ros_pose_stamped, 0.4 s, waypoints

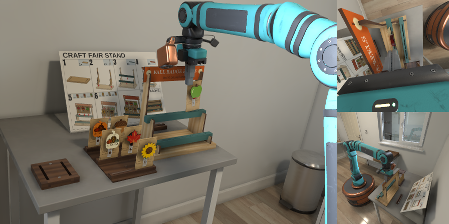R 770 194 236, 4 -9 -99, -93 -36 -1, 1. Camera -310 552 518, 91 -25 -33, -22 -97 13
pose: {position: {x: 0.7699, y: 0.1938, z: 0.2363}, orientation: {x: 0.823, y: -0.565, z: 0.043, w: 0.026}}
gripper: {position: 0.0008}

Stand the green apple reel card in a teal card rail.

pose: {position: {x: 0.7724, y: 0.1872, z: 0.2323}, orientation: {x: 0.825, y: -0.565, z: 0.013, w: 0.004}}
gripper: {position: 0.0001}
